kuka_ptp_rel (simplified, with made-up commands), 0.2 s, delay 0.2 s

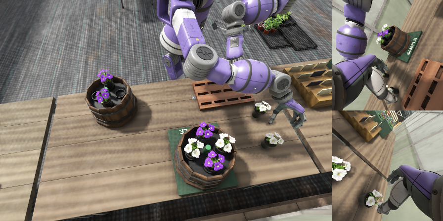R joints 97 46 -98 85 54 -43 13, 622 -230 179, 24 -33 -91, 81 59 0, 77, tips 14 1 124, 21 92 126, 4 92 125, -13 93 122. L joints 98 2 -89 123 43 -89 49, 322 -152 261, 34 17 -93, -46 89 0, 76, tips 15 -1 124, 22 -92 125, 4 -92 125, -13 -93 122. Torso joints 511. Base. Camera 461 -791 838, -35 38 -86, 77 64 -3

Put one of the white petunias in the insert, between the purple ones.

R: PTP_REL {A1 -0.99, A2 -0.92, A3 0.27, A4 -1.56, A5 -0.65, A6 0.04, A7 1.57}
R: GRIP(77.0)
L: GRIP(75.8)
